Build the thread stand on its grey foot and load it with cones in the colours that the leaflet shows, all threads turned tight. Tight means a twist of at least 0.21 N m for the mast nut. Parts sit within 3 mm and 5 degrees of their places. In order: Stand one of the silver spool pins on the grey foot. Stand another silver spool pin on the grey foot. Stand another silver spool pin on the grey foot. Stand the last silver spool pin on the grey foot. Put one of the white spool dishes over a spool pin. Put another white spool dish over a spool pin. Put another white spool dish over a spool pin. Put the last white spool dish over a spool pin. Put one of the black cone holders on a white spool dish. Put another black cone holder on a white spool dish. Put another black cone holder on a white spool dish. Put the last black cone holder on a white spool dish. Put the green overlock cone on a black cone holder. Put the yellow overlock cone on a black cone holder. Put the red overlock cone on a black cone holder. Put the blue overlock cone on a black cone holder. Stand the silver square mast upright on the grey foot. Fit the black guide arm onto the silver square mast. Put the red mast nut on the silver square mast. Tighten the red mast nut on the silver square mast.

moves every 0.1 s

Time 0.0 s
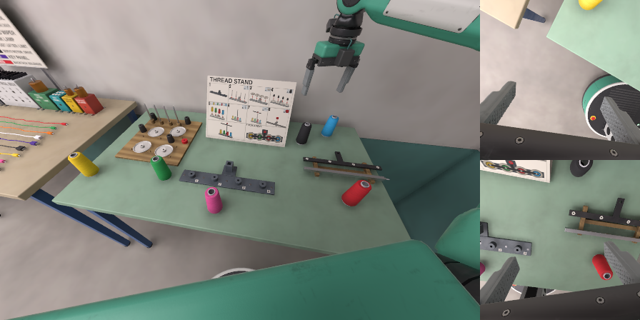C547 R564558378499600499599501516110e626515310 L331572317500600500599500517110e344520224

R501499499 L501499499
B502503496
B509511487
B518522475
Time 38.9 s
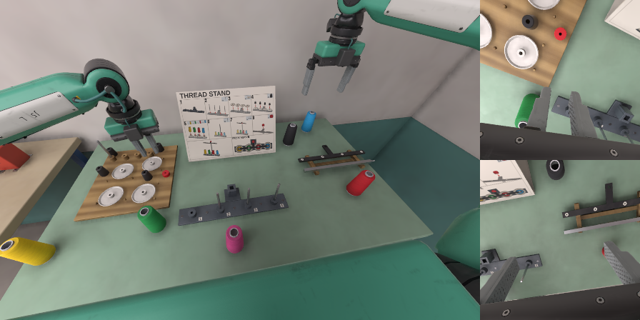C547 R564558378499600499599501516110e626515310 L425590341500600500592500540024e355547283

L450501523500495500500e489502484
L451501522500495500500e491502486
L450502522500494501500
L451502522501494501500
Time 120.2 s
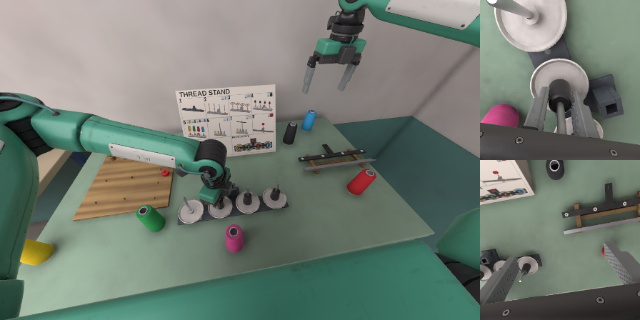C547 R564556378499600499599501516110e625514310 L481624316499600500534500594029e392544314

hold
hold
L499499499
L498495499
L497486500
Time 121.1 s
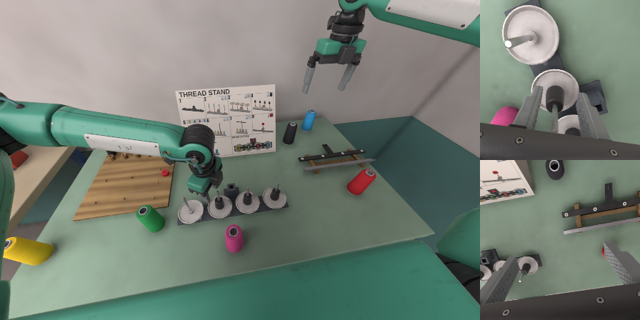C547 R564556378499600499599501516110e625514310 L472614320499600500536500593044e383539308

L453487523500502500500
L451491524500502500500e464498471
L451493524500503500500
L450494525501503500500
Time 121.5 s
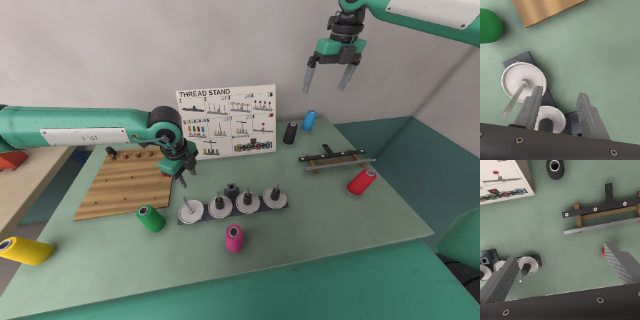C547 R564556378499600499599501516110e626515310 L452610330499600500540500592044e368539296

L451496524501503500500
L451497524500502500500
L451498524500502501500
L451499524500503501500e486501482
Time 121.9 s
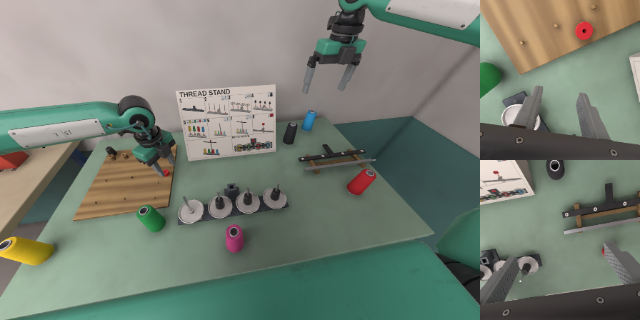C547 R564556378499600499599501516110e626515310 L432609341500600500543500590044e358541286

L451499525
L451499525501502500500
L452501524501503500500
L452502523500503500500
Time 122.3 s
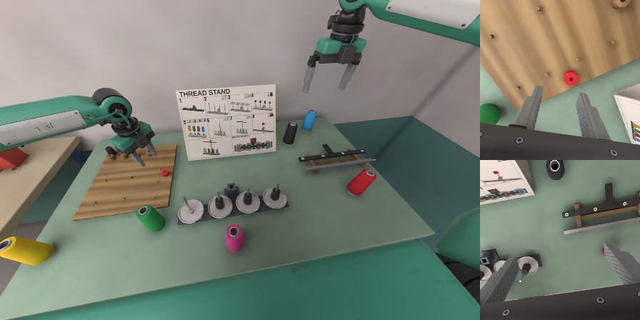C547 R564556378499600499599501516110e626514310 L412609351500600500547500589044e353543279

L451502524500503501500
L451503524501503501500
L452503524e500503501
L452504524501502500500e502502504
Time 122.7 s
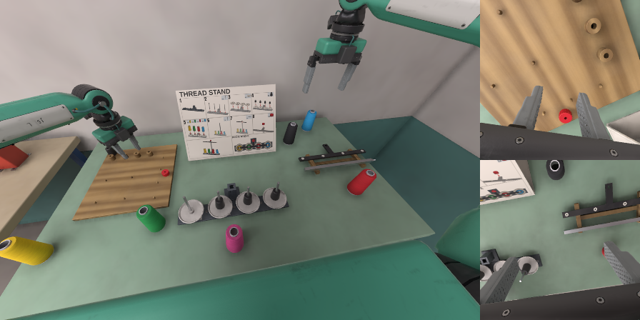C547 R564556378499600499599501516110e626514310 L391611361500600500550500587044e352545277

L452505524500503500500
L452506524500503501500
L452506525501503501500
L453508524
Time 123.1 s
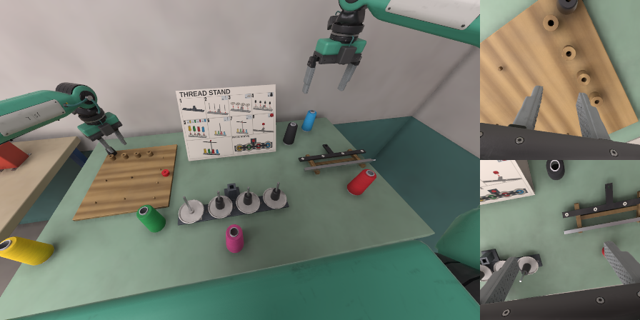C547 R564556378499600499599501516110e626515309 L371613372500600500554500584044e354547280

L454510523501502500500
L455513523500503501500
L461515521500503501500
L472516515
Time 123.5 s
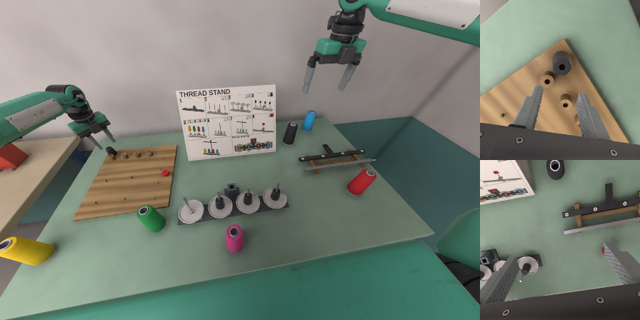C547 R564556378500600499599501516110e626514309 L352619381501600499557500582044e359552289

L484513509501501501500
L493507503
hold
hold
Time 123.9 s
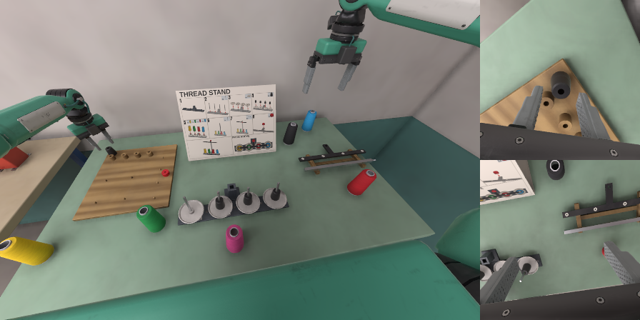C547 R564556378499600499599501516110e626514309 L347623383500600500557500582044e362555291

hold
L501499500
hold
L501507499
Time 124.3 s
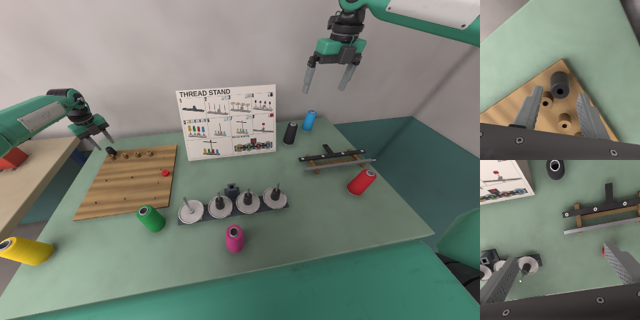C547 R564556378499600499599501516110e626514309 L347623384500600500557500582044e362555292

L501517499
L501520500
L501516500
L501509499
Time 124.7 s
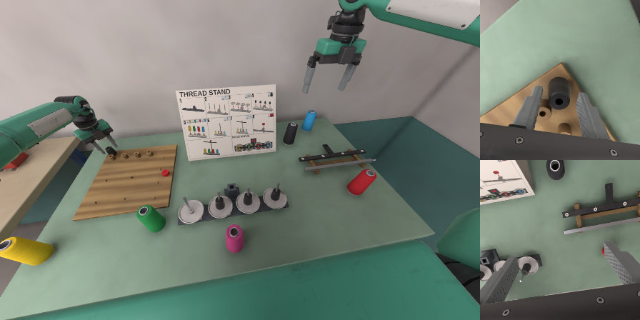C547 R564556378500600499599501516110e626514309 L348630384500600500557500582044e363559293

L500503498
hold
L500499499500500500460
L500499499500500500460
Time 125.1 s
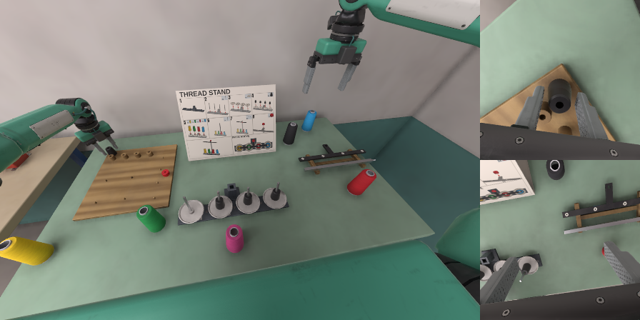C547 R564556378499600499599501516110e626514309 L348631384500600500557500582030e363559293

L501499499500500500470
hold
hold
hold
L502486497
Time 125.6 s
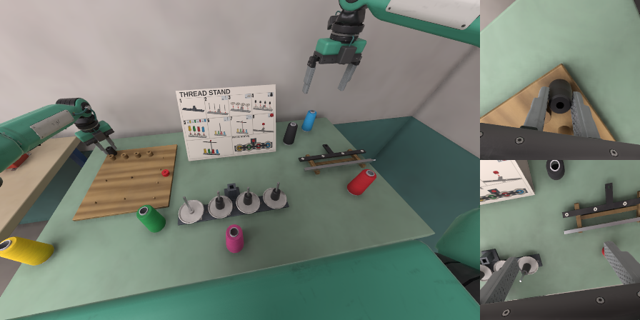C547 R564556378499600499599501516110e626514309 L348631384500600500557500582028e363559293

L506474495500502500500
L517465488500504500500
L530465480500505500500e485477482
L539468474500506500500
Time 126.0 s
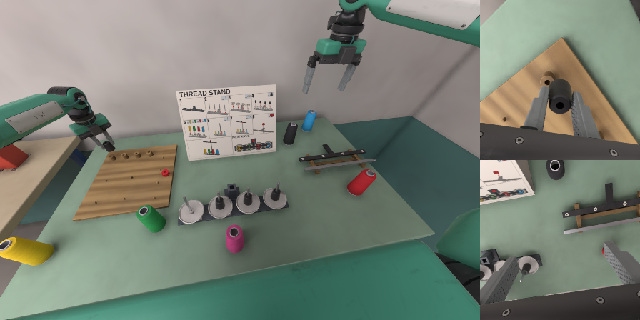C547 R564556378500600499599501516110e626514309 L354619379499600500561500579028e358552286

L543473472500506499500
L544478471499506499500
L546479470499506499500
L547481469499507500500
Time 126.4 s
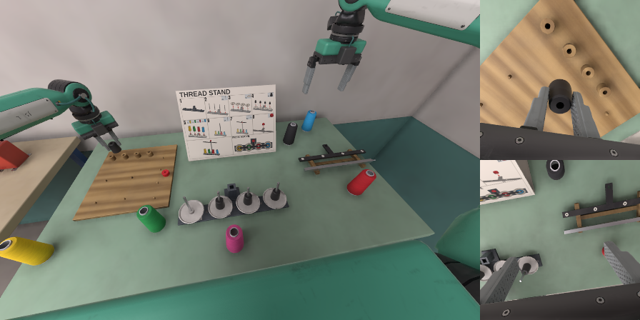C547 R564556378499600499599501516110e626515309 L375609367499600500569500573028e352546277

L547483469499507500500
L547484469500506499500
L548485469500506499500e499492496
L548486469499506500500e501490499
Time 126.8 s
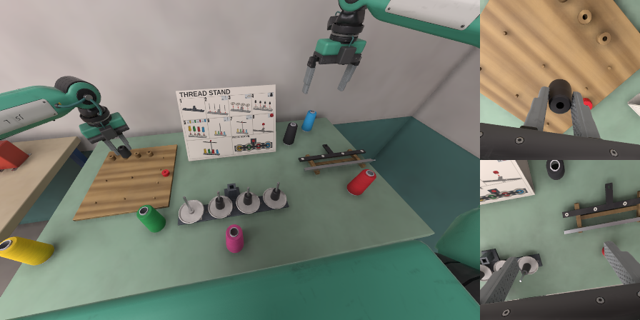C547 R564556378500600499599501516110e626515310 L394603354499600500575500566028e349543272

L548487469499506500500e502491501
L548487469499506499500
L548488469499507499500
L549489469500507500500
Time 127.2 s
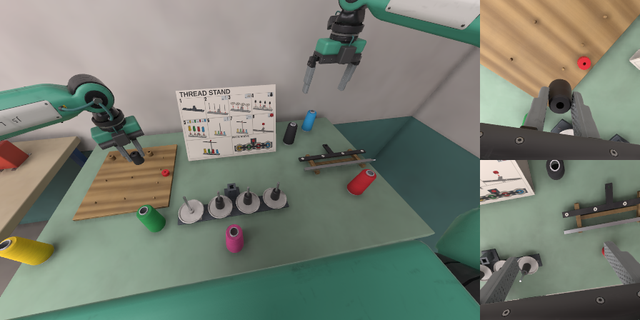C547 R564556378499600499599501516110e626514310 L414598342499600500581501559028e350539273

L549491468500506500500
L548492468499506500500e512489516
L548493468499506499500e516487519
L548494469499507499500
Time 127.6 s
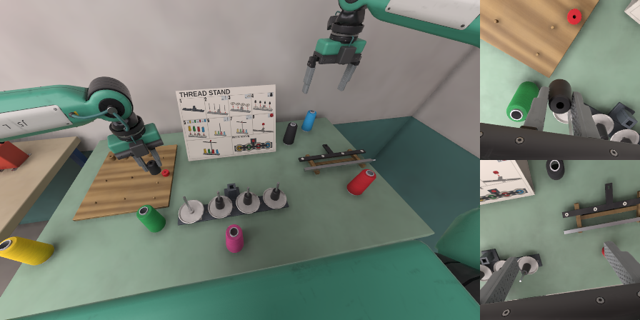C547 R564556378499600499599501516110e626514310 L431595331499600500585501553028e355535279

L549496468499507500500
L546500470500506500500
L541505473500505499500
L529512480499504499500
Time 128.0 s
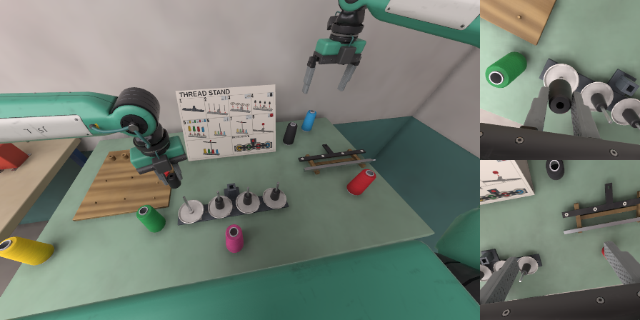C547 R564556378499600499599501516110e625515310 L452596318499600500590501544028e363532289

L516515489
L505511495500501500500
hold
hold
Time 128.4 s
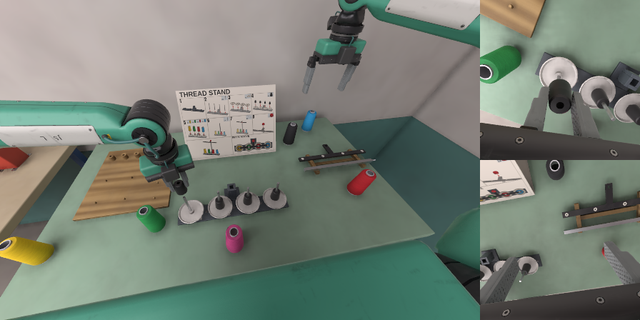C547 R564556378499600499599501516110e626515310 L454600316498600500590502543028e366534293

hold
L503502492501500499500e500499500
L505505486
L504507487501500499500
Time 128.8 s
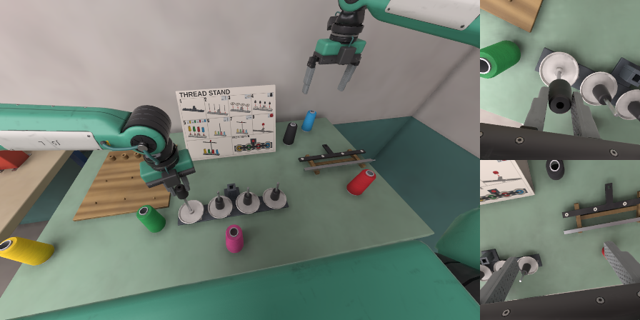C547 R564557378499600499599501516110e626515310 L456601312499600501590501543028e366533293

L502510493
L500516498
L500523499
L500532499
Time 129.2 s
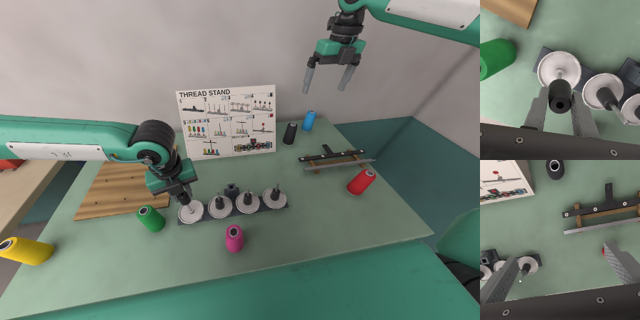C547 R564557378499600499599501516110e626515310 L456609312500600500590500543028e366537294

L500537499e502520507
L499533499e501517505
L499524499e500513503
L500516499e501510503
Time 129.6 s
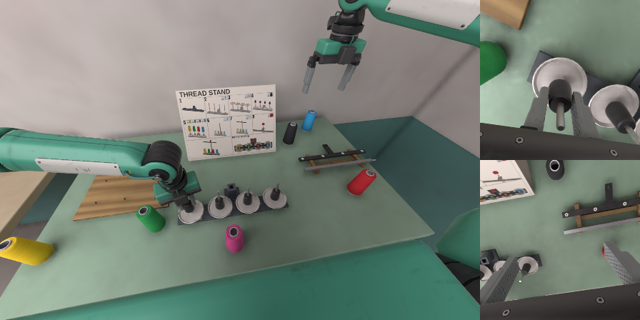C547 R564556378499600499599501516110e626514310 L456622312500600501590500543028e367544296

L500512499e500508502
L500506499e500504501
hold
hold
hold
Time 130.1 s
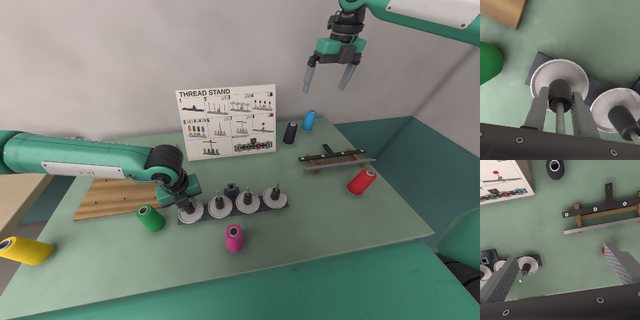C547 R564556378499600499599501516110e625514310 L456624312500600501590500543028e367546297

L499500499500500500516
hold
hold
L500500499
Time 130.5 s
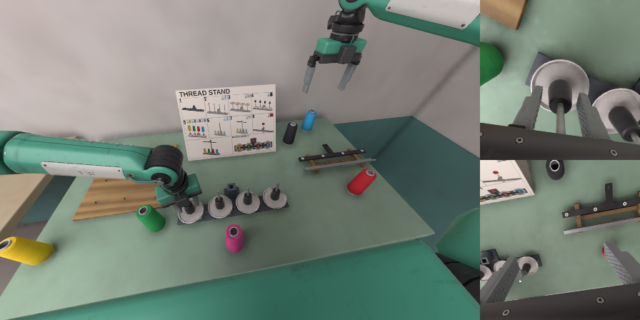C547 R564556378499600499599501516110e625514310 L456624312500600501590500543044e367546297

L500493499
L500480499
L498465498
L496454497
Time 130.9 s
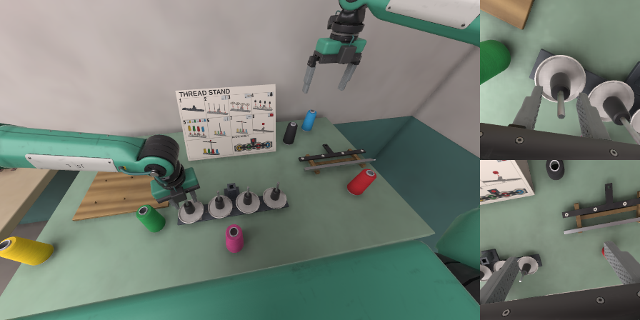C547 R564556378499600499599501516110e625514309 L455614311500600501590500543044e366542295

L490449496500500500522e489473482
L482452493e483475474
L472463490e477486467
L463482486499501500500e470500460
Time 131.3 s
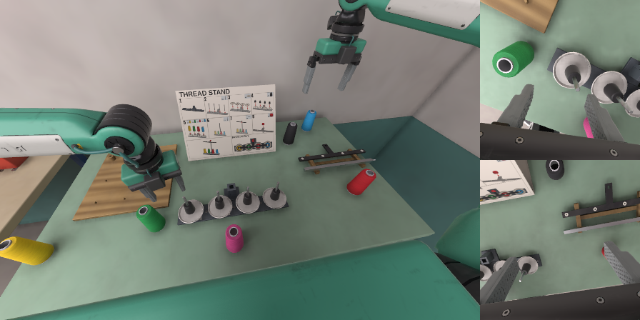C547 R564556378499600499599501516110e625515310 L447597309500600501590500543066e359533285

L457500485e467512456
L456517484e468521455
L463525486e474522461
L474524490
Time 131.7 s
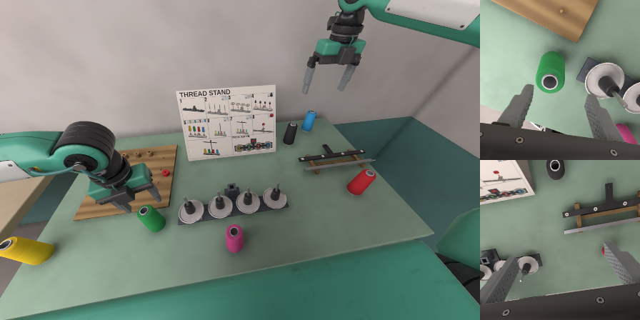C547 R564556378499600499599501516110e626514310 L431604303501600500591499542066e347540266

L486517495
L495508498
hold
L500499499
hold
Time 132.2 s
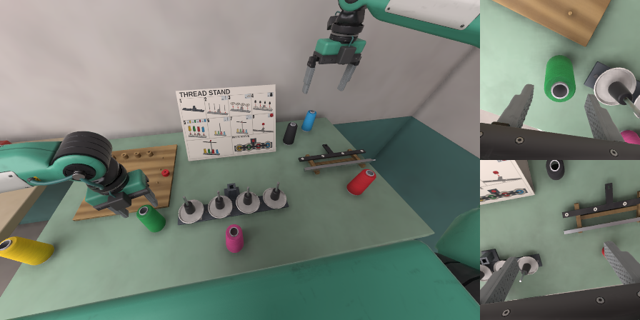C547 R564556378499600499599501516110e626515310 L428608302500600500591500542066e345543262

L500504500
L500513501
L499521501
L499525500
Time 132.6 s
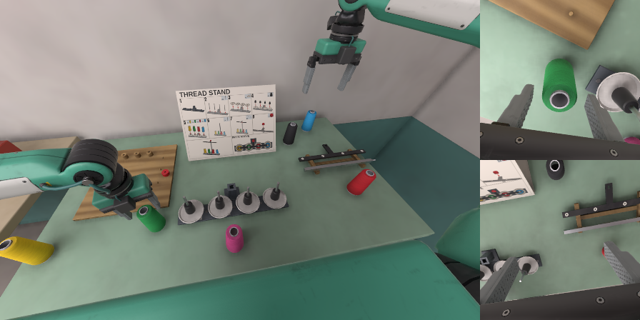C547 R564556378499600499599501516110e626515310 L428614303500600500591500542066e345545263

L500522499
L500517499
L500510498
L500504499
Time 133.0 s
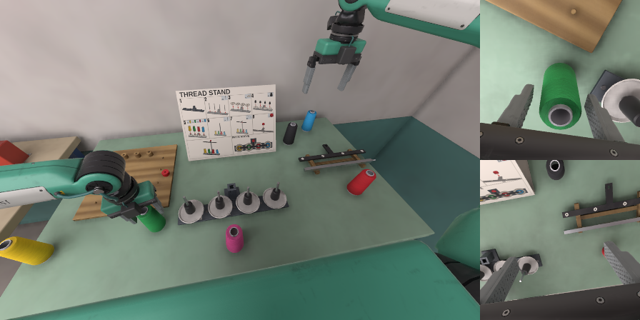C547 R564556378499600499599501516110e626515310 L428620302500600500591500542066e345549264

hold
hold
L500499499500500500460
L500499499500500500460
L500499499500500500460
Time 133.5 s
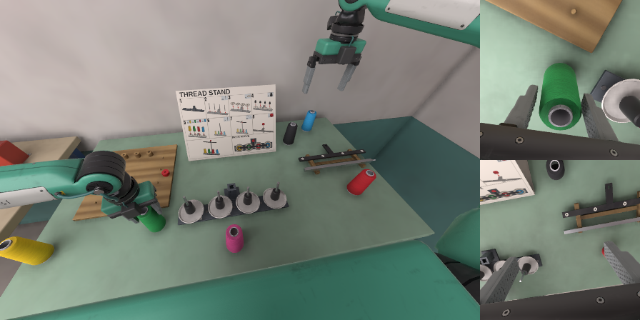C547 R564556378499600499599501516110e626515310 L428620302500600500591500542056e345549264

L500499499500500500460
L501499499500500500490
L501499499501500500490
L500499499501500500490
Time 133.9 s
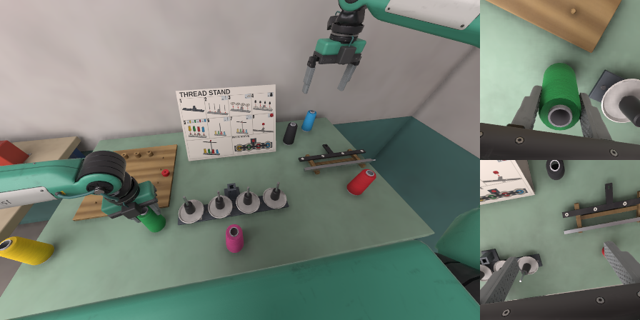C547 R564556378499600499599501516110e626515310 L428620302500600500591500542046e345549265

L500499499500500500500
hold
hold
hold
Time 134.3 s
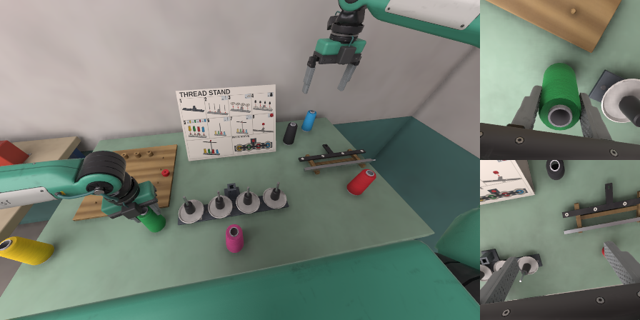C547 R564556378499600499599501516110e626515310 L428620302500600500591500542046e345549264

L500488499e500492499
L500475499e500486497
L503461500e502481499
L506452500e504479502
